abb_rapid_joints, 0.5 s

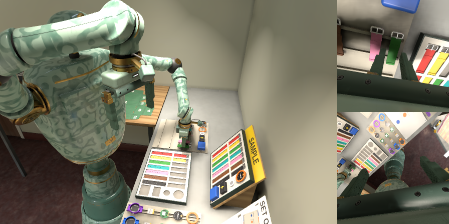R joints 142 22 -117 73 -89 122 -173, 463 -158 583, 3 0 -100, -10 -99 0, 110. L joints 62 67 -102 107 81 -66 91, 330 359 44, 0 0 -100, 40 -92 0, 31. Torso joints 472. Base. Camera 790 -491 885, -46 70 -55, 83 55 -1
T_ROB_R: MoveAbsJ [141.9,22.2,-117.1,72.9,-89.1,121.9,-172.8], vmax, fine, tool0;
T_ROB_R: g_MoveTo 110.0;
T_ROB_L: MoveAbsJ [61.5,67.1,-101.8,106.9,81.2,-66.4,90.9], vmax, fine, tool0;
T_ROB_L: g_MoveTo 30.8;
Set_torso [472.0];
Set_base [0.0,0.0,0.0];

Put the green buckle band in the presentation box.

T_ROB_L: MoveAbsJ [59.6,65.4,-102.0,104.7,79.4,-64.3,90.7], vmax, fine, tool0;
